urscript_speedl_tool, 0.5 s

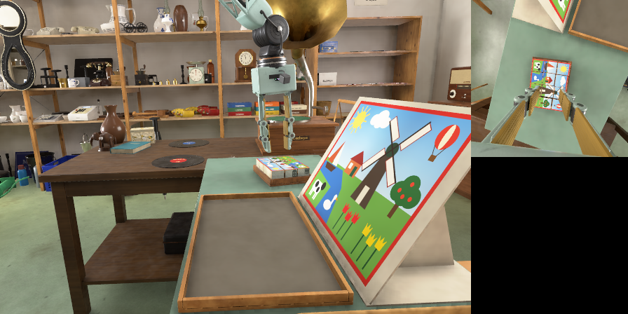R 131 193 975, 7 100 2, -97 7 -21, 54. Camera 307, -1 24 97, 100 3 0

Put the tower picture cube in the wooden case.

speedl(in_tool([0.071, 0.066, -0.084, 0.24, -0.04, 0.06]), a=5)
rq_move(177)
